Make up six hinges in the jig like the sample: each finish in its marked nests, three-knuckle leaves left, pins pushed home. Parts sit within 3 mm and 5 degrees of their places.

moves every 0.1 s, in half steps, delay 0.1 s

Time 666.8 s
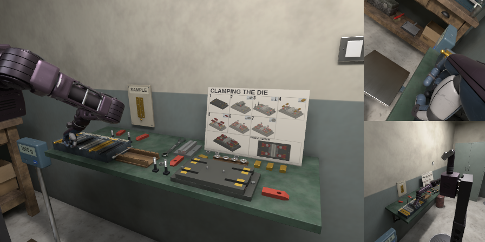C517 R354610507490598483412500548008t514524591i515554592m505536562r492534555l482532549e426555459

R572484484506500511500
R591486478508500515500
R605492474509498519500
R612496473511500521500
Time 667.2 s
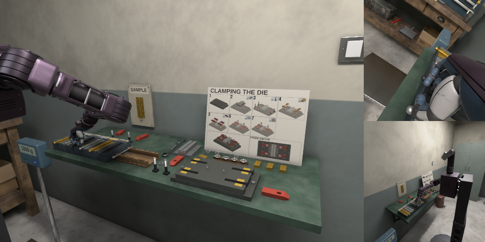C517 R366606504484598487412492548008t514525591i515554592m505536562r492534555l482532549e436553451

R614500474509500519500
R614502474511500518500
R614502474511500518500
R612502473512500519500
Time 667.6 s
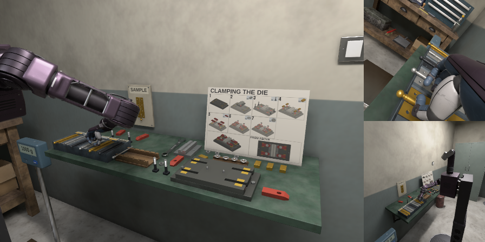C517 R388606500471596494414477546008t514524591i515554592m505536562r492534555l482532549e445553435

R607500476511500518500e514496458
R597500477509500517500e510496474
R579500482506498514500e507496487
R559502486505498510500
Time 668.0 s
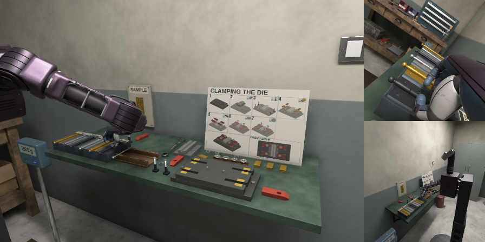C517 R409606495459591501418463545008t514524591i515554592m505536562r492534555l482532549e448552425

R541500491503500506500
R528500493
R515500495
R506500497500500500500
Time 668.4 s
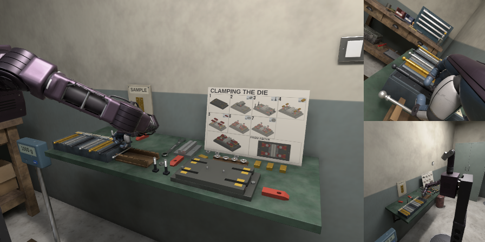C517 R418606493455589503420458543008t514524591i515554592m505536562r492534555l482532549e449552424

hold
hold
R497508500
R496516499500498500500
